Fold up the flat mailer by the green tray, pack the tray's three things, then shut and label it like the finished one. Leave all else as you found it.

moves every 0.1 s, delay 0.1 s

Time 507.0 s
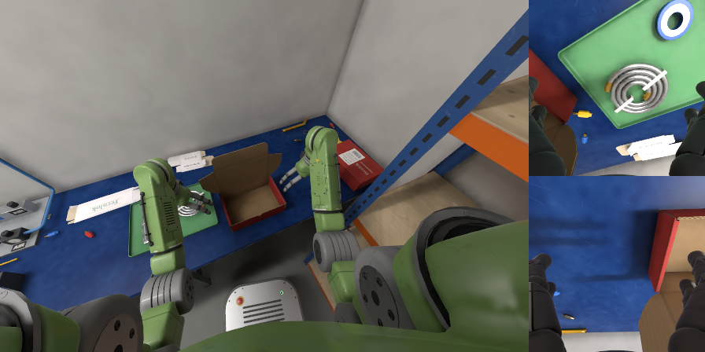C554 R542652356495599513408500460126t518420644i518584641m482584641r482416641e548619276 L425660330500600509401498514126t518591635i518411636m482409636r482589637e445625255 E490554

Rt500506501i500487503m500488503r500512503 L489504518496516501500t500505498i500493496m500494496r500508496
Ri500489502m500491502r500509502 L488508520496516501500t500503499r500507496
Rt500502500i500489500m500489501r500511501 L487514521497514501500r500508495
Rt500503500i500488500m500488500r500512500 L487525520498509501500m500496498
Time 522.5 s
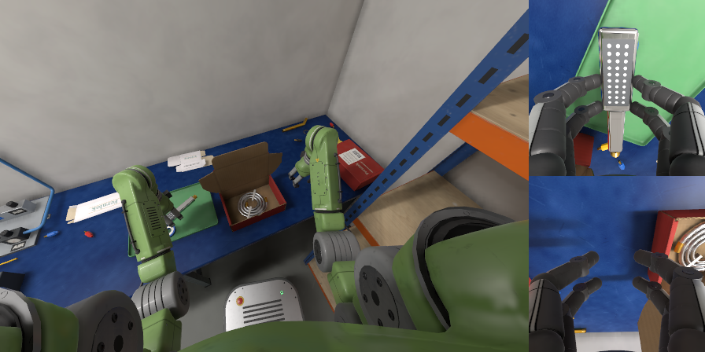C554 R542651356495599513408500460040t518472647i518528647m482527647r482472647e548619276 L413661320496600504426494567032t518524646i518476646m482476646r482524646e445622249 E490554

L532495505500517501500
L541497508500516501500
L548499510500515500500
L551499511500514500500
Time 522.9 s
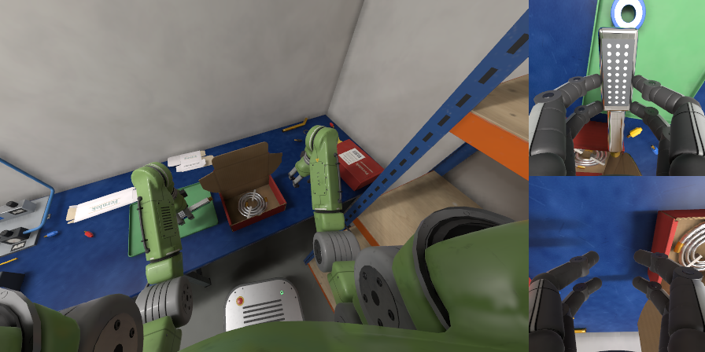C554 R542651356495599513408500460040t518472647i518528647m482527647r482472647e548619276 L428660323496600505446493584032t518524646i518476646m482476646r482524646e449621248 E490554

L551499513501511500500
L551500514501507500500
L551499516502504500500
L551499518
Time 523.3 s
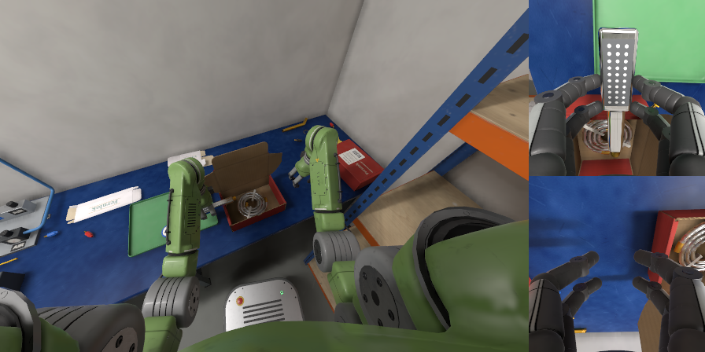C554 R542651356495599513408500460040t518472647i518528647m482527647r482472647e548619276 L448660328495600506459492591032t518524646i518476646m482476646r482524646e451622251 E490554

L550499518502500500500
L550499518503499500500
L550499518
L547499517502500499500e518496521
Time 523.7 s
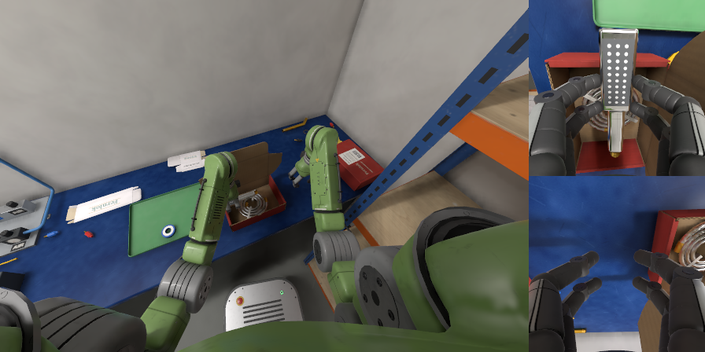C554 R542651356495599513408500460040t518472647i518528647m482527647r482472647e548619276 L470661336494599509460489591032t518524646i518476646m482476646r482524646e457622259 E490554

L529498510e511496512
L509498503e503498504
hold
hold
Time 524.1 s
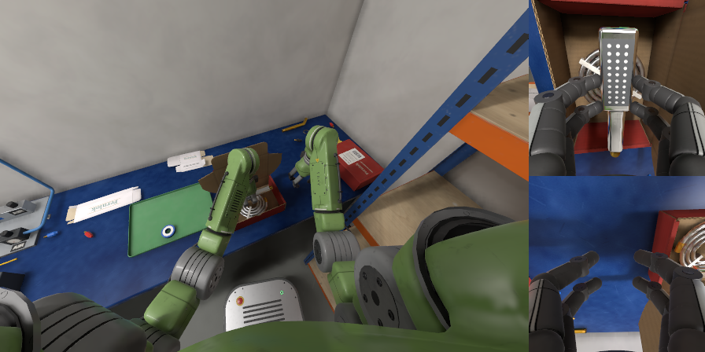C554 R541652355495599513408500460040t518472647i518528647m482527647r482472647e547619276 L483661341494599511460488591032t518524646i518476646m482476646r482524646e462621264 E490554

hold
hold
hold
L499499499
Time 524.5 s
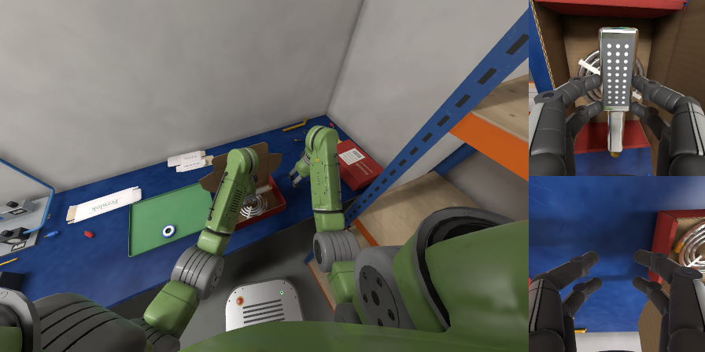C554 R542652356495599513408500460040t518472647i518528647m482527647r482472647e548619276 L483661341495599511460488591032t518524646i518476646m482476646r482524646e462621265 E490554

hold
hold
hold
L497514503495500498500
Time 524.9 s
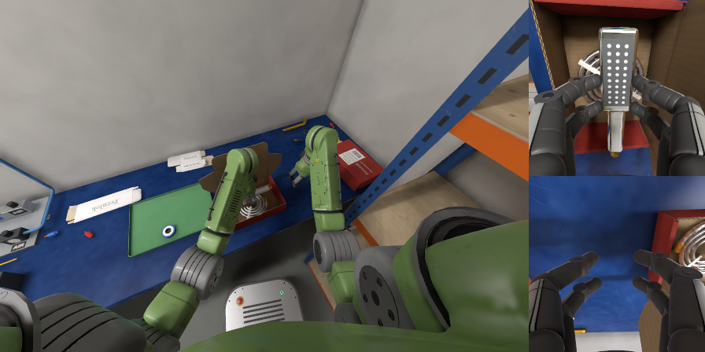C554 R542652356495599513408500460040t518472647i518528647m482527647r482472647e548619276 L483661341495599511460488591032t518524646i518476646m482476646r482524646e462621265 E490554

L496529507490500496500
L496537507492500496500
L498538503497500498500
L498530499
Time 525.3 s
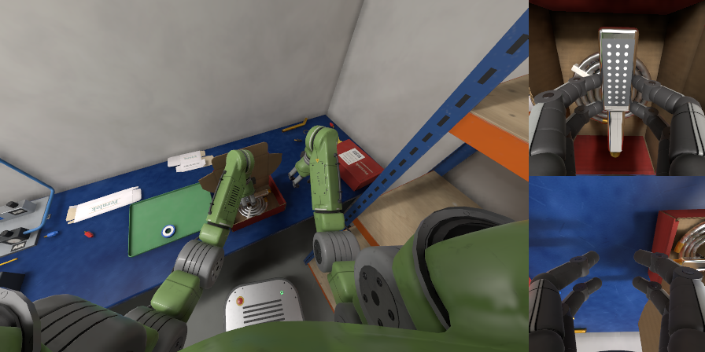C554 R541652355495599513408500460040t518472647i518528647m482527647r482472647e548619276 L482674343499600500460500592032t518524646i518476646m482476646r482524646e461623270 E490554

L499517498
L500506498
L500503498
hold
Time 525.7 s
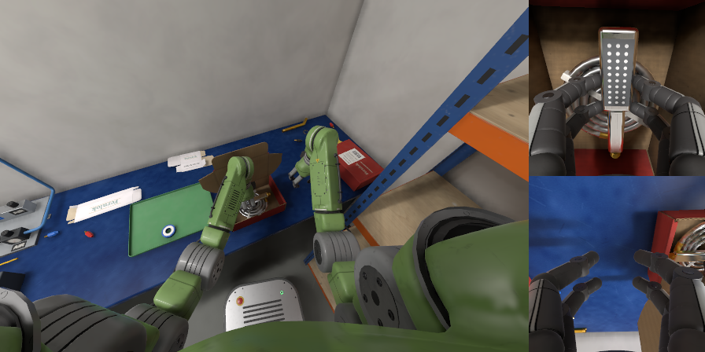C554 R542652356495599513408500460040t518472647i518528647m482527647r482472647e548619277 L481680344499600501460499591032t518524646i518476646m482476646r482524646e461626270 E490554

L500503499499500500500
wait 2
L499503498t500487496i500518494m500518494r500483494
Lt500496499i500506499m500506499r500494499
Lt500501500i500499500m500499500r500501500
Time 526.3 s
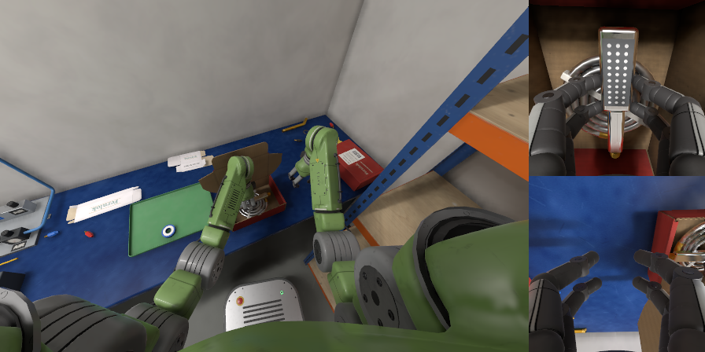C554 R541652356495599513408500460040t518472647i518528647m482527647r482472647e548619277 L481680344500600500460500592032t518524646i518476646m482476646r482524646e461626270 E490554

L500502498t500501500i500499500m500499500r500501500
L500496498t500502500i500499500m500499500r500502500
L500486498t500502500i500498500m500498500r500502500
L501469495504500502500t500506500i500494500m500495500r500505500
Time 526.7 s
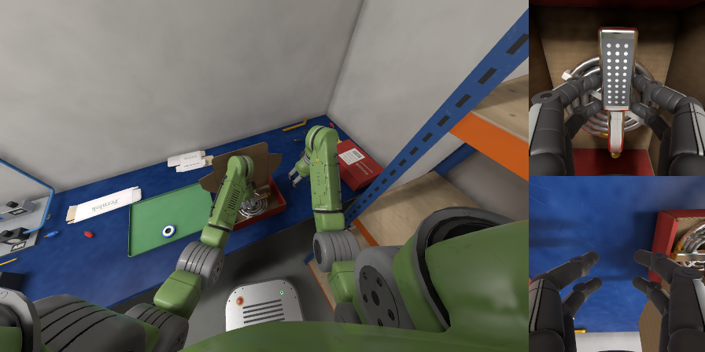C554 R541652356495599513408500460040t518472647i518528647m482527647r482472647e548619276 L481679343499600500460500591037t518526646i518473646m482473646r482527646e461626269 E490554

L499456490508499504500t500511500i500489500m500489500r500511500
L486460485507494503500t500515500i500485500m500485500r500515500
L470471481503488501500t500511500
L458485480500484499500
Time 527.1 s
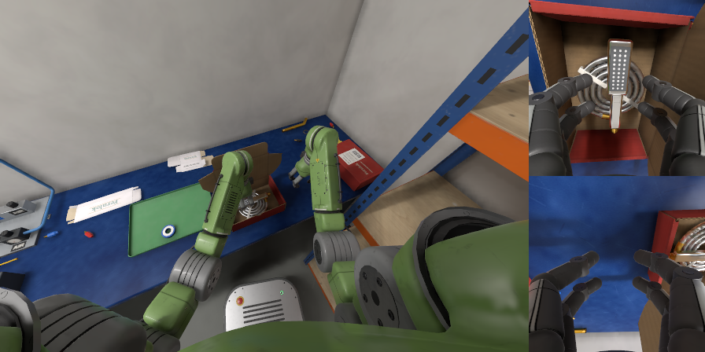C554 R541652356495599513408500460040t518472647i518528647m482527647r482472647e547619276 L475662338496599509452490587065t518541646i518460647m482460646r482540646e458623262 E490554

L452495480497482498500
L450500479496482498500
L449501478496482499500
L450500478497482499500
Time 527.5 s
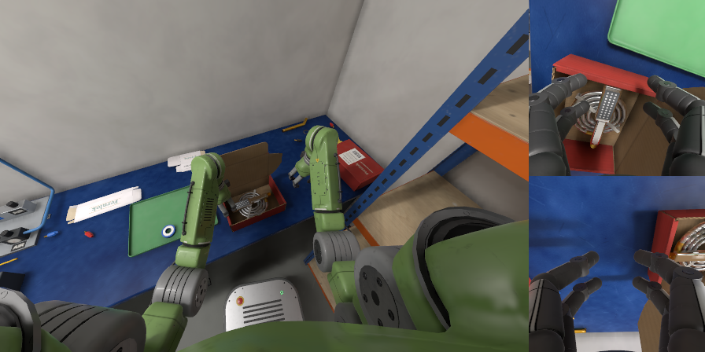C554 R542652356495599513408500460040t518472647i518528647m482527647r482472647e548619276 L455660329497600504430495572069t518543646i518457647m482457646r482542646e452623254 E490554

L451499479497482498500
L456500482497481498500
L462501485498481499500
L467501489499481500500
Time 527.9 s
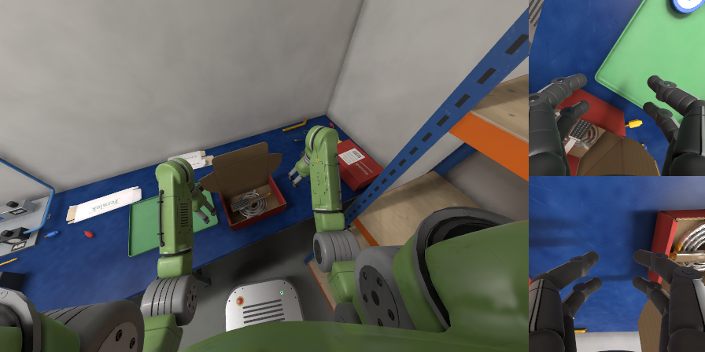C554 R542652356495599513408500460040t518472647i518528647m482527647r482472647e548619276 L438660323500600501415499553069t518543646i518457647m482457646r482543646e449622250 E490554

L471501491499482501500
L474500492499482501500
L476500492500482501500
L476501493500482500500
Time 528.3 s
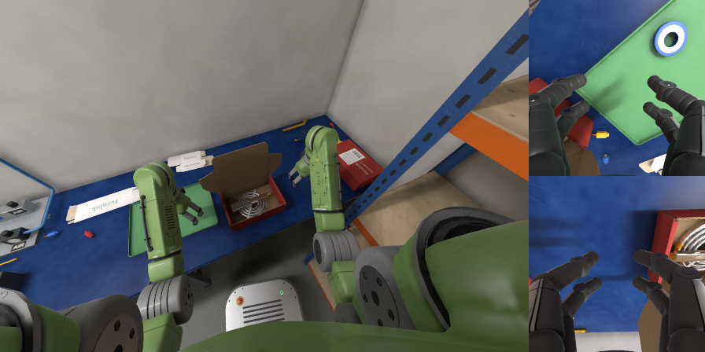C554 R542652356495599513408500460040t518472647i518528647m482527647r482472647e548619276 L424661319500600500403500524069t518543646i518457647m482457646r482543646e447623249 E490554

L476501493500482500500
L476500493500481501500
L476501493500482501500
L475503493500482500500
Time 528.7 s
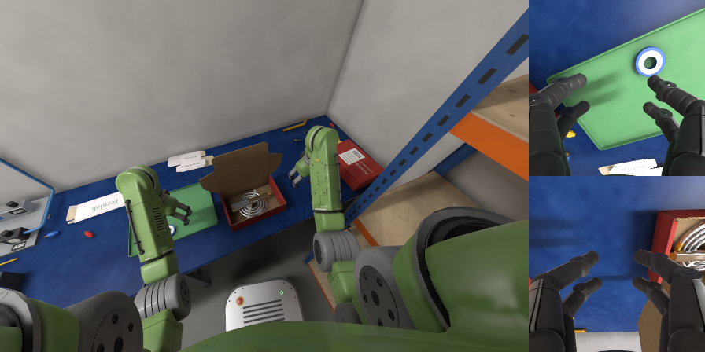C554 R542652356495599513408500460040t518472647i518528647m482527647r482472647e548619276 L413661316500600500400500496069t518543646i518457647m482457646r482543646e444624250 E490554

L474509492500483500500
L474523492500487501500
L476533492500493501500
L486523494500497500500
